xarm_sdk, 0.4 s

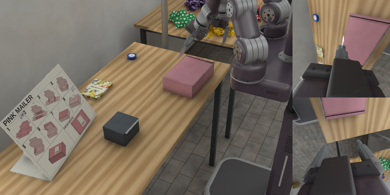R 354 -268 182, 14 0 -99, 99 -2 14, 94. L 434 -89 216, 50 -4 -87, -86 6 -50, 0. Base. Camera -195 1378 1076, 42 -68 -60, -87 -49 -5
right.set_servo_cartesian([354.3, -268.3, 181.9, 171.8, 0.0, 89.1])
right.set_gripper_position(850)
left.set_servo_cartesian([434.4, -88.9, 216.2, -149.9, -0.4, -94.4])
left.set_gripper_position(2)
base.move(0.0, 0.0, 0.0)

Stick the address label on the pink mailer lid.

right.set_servo_cartesian([354.3, -268.3, 181.9, 171.8, 0.1, 89.1])
left.set_servo_cartesian([421.1, -86.9, 195.8, -150.2, -0.4, -94.4])
left.set_gripper_position(0)
base.move(0.0, 0.1, 0.0)
